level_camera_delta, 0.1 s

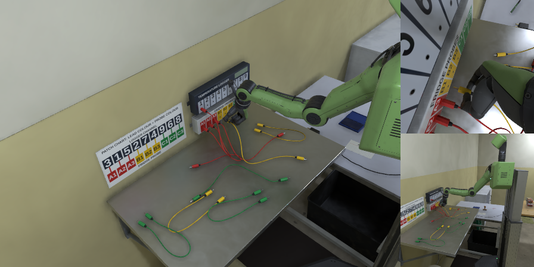R 40 958 1189, -70 71 -9, 57 63 53, 1, tips 18 35 106, 18 57 108, 6 45 61, -10 44 55. Base. Camera 1030, -5 65 76, 100 8 0

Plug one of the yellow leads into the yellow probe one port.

R500500500500500500499t501510495i502489494m500500501r500500501 B500500500
